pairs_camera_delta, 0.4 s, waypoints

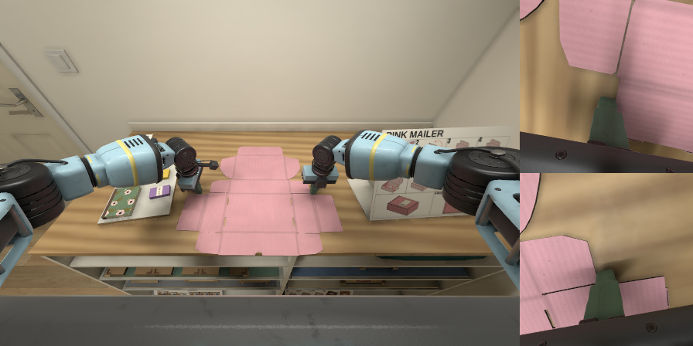R 205 69 706, 1 66 75, 100 0 -1, 0. L -235 68 708, 0 62 78, -5 78 -62, 0. Base. Head 0 46. Camera 568, 0 -70 -72

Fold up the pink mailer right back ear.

R: position x=-8 y=+13 z=-11 rotation rx=-2.8 ry=+0.0 rz=-0.1 | L: position x=-8 y=+14 z=-12 rotation rx=-5.4 ry=-1.9 rz=-2.0 | base forward=+0 left=+0 turn_left=+0.0
